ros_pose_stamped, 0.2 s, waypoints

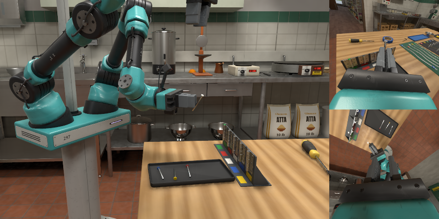R 743 -133 423, -5 -11 -99, -13 -98 12, 24. L 700 -70 191, 99 13 2, 13 -99 -5, 4. Camera 1086 -763 355, -56 79 -24, 82 58 0
right_pose: {position: {x: 0.7432, y: -0.1326, z: 0.4230}, orientation: {x: 0.996, y: -0.069, z: -0.021, w: 0.059}}
right_gripper: {position: 0.0237}
left_pose: {position: {x: 0.6996, y: -0.0702, z: 0.1910}, orientation: {x: -0.701, y: -0.029, z: -0.710, w: 0.062}}
left_gripper: {position: 0.0037}

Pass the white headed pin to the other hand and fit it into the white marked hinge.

right_pose: {position: {x: 0.7316, y: -0.1447, z: 0.4500}, orientation: {x: 0.996, y: -0.074, z: -0.011, w: 0.050}}
left_pose: {position: {x: 0.6889, y: -0.0646, z: 0.2078}, orientation: {x: -0.666, y: -0.022, z: -0.745, w: 0.002}}
left_gripper: {position: 0.0000}
